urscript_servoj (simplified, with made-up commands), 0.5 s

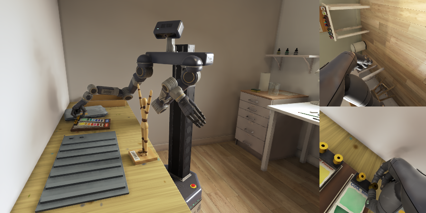R joints 84 48 -71 85 33 -66 21, 481 -508 49, -1 1 -100, 87 -49 -1, 3, tips 17 35 106, 19 60 108, 7 44 64, -10 41 57, -22 41 52. L joints -69 45 81 135 -95 -94 -35, 199 341 186, -70 29 -65, -58 -76 29, 96, tips 15 12 123, 21 -106 124, 4 -106 125, -13 -107 122, -28 -104 102. Torso joints 515. Base. Camera 1057 882 533, -70 -66 -27, -69 72 1
right: servoj([1.4592, 0.8330, -1.2398, 1.4902, 0.5770, -1.1573, 0.3596])
right: rq_move(248)
right: set_thumb([0.017, 0.035, 0.106])
right: set_index([0.019, 0.060, 0.108])
right: set_middle([0.007, 0.044, 0.064])
right: set_ring([-0.010, 0.041, 0.057])
right: set_little([-0.022, 0.041, 0.052])
left: servoj([-1.1990, 0.7875, 1.4064, 2.3553, -1.6603, -1.6365, -0.6156])
left: rq_move(0)
left: set_thumb([0.015, 0.012, 0.123])
left: set_index([0.021, -0.106, 0.124])
left: set_middle([0.004, -0.106, 0.125])
left: set_ring([-0.013, -0.107, 0.122])
left: set_little([-0.028, -0.104, 0.102])
set_torso([0.515])
set_base([0.000, 0.000, 0.0000])

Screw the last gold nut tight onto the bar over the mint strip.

right: servoj([1.0623, 0.8269, -1.0714, 1.3483, 0.0715, -1.6940, 1.4008])
right: rq_move(255)
right: set_thumb([0.019, 0.038, 0.104])
right: set_index([0.019, 0.057, 0.106])
right: set_middle([0.007, 0.045, 0.063])
right: set_ring([-0.011, 0.042, 0.056])
right: set_little([-0.022, 0.042, 0.051])
left: servoj([-1.1993, 0.7877, 1.4059, 2.3542, -1.6615, -1.6372, -0.6150])
set_base([0.000, 0.000, -0.0003])
